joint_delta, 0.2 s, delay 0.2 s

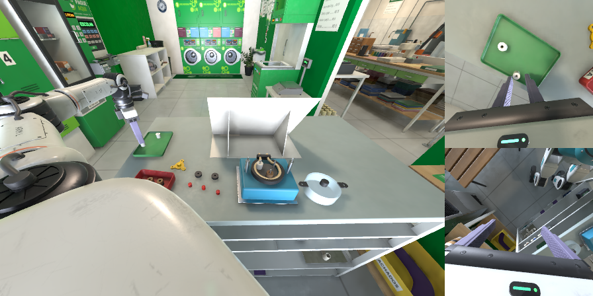R joints -27 125 49 99 -56 100 -145, 397 -333 1139, 0 0 -100, 0 100 0, 128. L joints 87 101 -88 60 -89 90 -45, 223 761 911, 0 0 -100, -7 -100 0, 34. Torso joints 344. Base. Head 48 39. Camera 127 64 1324, 52 58 -63, 74 -67 0

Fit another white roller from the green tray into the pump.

L493485486472510482487500 B500500500
